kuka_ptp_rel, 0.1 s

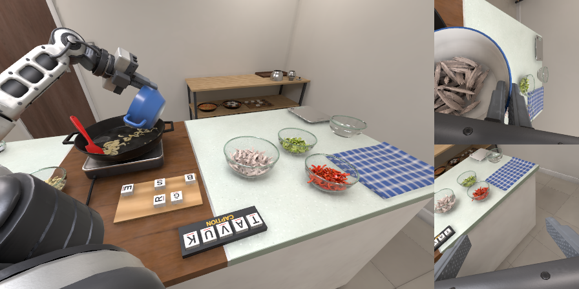R joints 1 76 70 142 -67 93 33, 277 -278 347, 75 34 -57, 38 -92 -4, 110. L joints 109 109 -80 91 -71 69 35, 375 593 282, 81 -12 -57, 43 -53 73, 7. Torso joints 437. Base. Head 43 33. Camera 105 61 431, 62 57 -54, 68 -73 0

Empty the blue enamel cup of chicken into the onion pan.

R: PTP_REL {A1 0.03, A2 0.03, A3 0.03, A4 0.02, A5 0.04, A6 0.01, A7 0.05}
L: PTP_REL {A1 1.21, A2 1.10, A3 -1.16, A4 -2.39, A5 3.89, A6 -0.27, A7 -2.63}
L: GRIP(0.0)
